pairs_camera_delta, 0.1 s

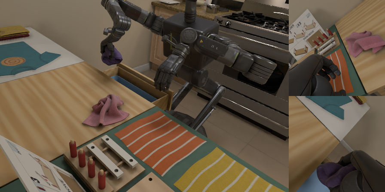R -200 -215 1257, 3 88 47, -82 -25 52, 21, tips 15 29 124, 21 65 125, 4 64 125, -12 60 122, -28 61 109. L 75 -44 951, -15 87 48, 64 -29 72, 34, tips 15 -22 124, 21 -72 126, 4 -71 125, -13 -72 122, -28 -74 109. Base. Camera 739, 9 -84 -54

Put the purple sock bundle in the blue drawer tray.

R: position x=+0 y=+0 z=+0 grip=-2 thumb thumb_x=+0 thumb_y=+1 thumb_z=+0 index index_x=+0 index_y=+0 index_z=+0 middle middle_x=+0 middle_y=-1 middle_z=-1 ring ring_x=+0 ring_y=+1 ring_z=+0 little little_x=+0 little_y=+0 little_z=+0 | L: position x=+0 y=+0 z=+0 rotation rx=+0.0 ry=+0.0 rz=+0.0 grip=+1 thumb thumb_x=+0 thumb_y=+1 thumb_z=+0 index index_x=+0 index_y=+0 index_z=+0 middle middle_x=+0 middle_y=+0 middle_z=+0 ring ring_x=+0 ring_y=+0 ring_z=+0 little little_x=+1 little_y=+0 little_z=+0 | base forward=-6 left=+3 turn_left=+0.0
